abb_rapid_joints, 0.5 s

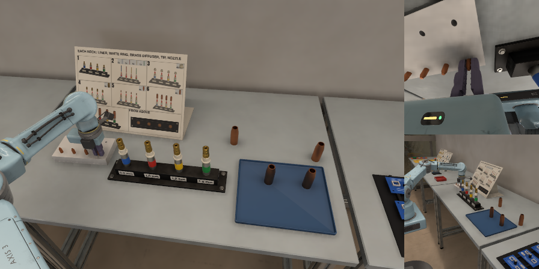R joints -54 75 -80 76 42 101 135, 640 222 45, 0 0 -100, -10 -100 0, 9. Torso joints 505. Base. Camera 48 -173 717, 71 6 -70, 6 -100 -3
MoveAbsJ [-53.8,75.5,-79.6,75.7,41.8,101.2,134.6], vmax, fine, tool0;
g_MoveTo 8.6;
Set_torso [504.6];
Set_base [0.0,0.0,0.0];

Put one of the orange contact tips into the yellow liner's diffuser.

MoveAbsJ [-53.0,69.6,-81.6,74.5,34.0,106.6,131.8], vmax, fine, tool0;
g_MoveTo 0.0;
